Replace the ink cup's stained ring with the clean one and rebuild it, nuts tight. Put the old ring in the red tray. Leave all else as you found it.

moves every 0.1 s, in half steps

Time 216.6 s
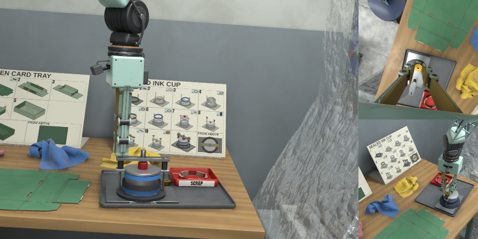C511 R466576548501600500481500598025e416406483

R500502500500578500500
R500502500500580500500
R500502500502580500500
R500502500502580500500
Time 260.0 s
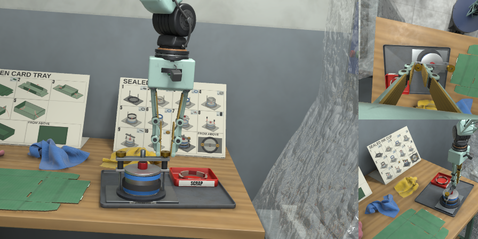C511 R496576553500600500400500501026e433418485

R500502500500580500500
R500502500500580500500
R500502500500580500500
R500502500500578500500
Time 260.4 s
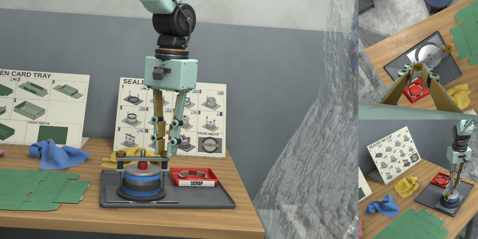C511 R496576553500600500419500559026e433418485

R500502500500578500500
R500502500500580500500
R500502500500580500500
R500502500500578500500
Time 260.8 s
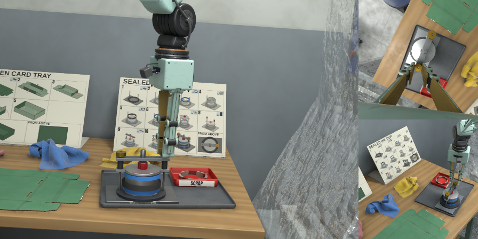C511 R496576553500600500468500595026e433418485

R500502500500580500500
R500502500500580500500
R500502500500578500500
R500502500500578500500
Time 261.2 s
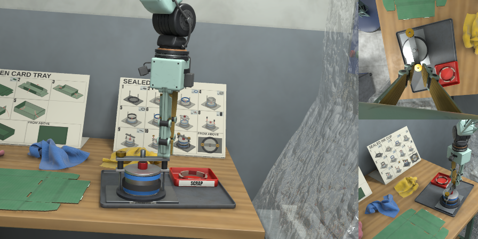C511 R496576553500600500528500596026e433418485

R500502500500580500500
R500502500500580500500
R500502500500578500500
R500502500500578500500
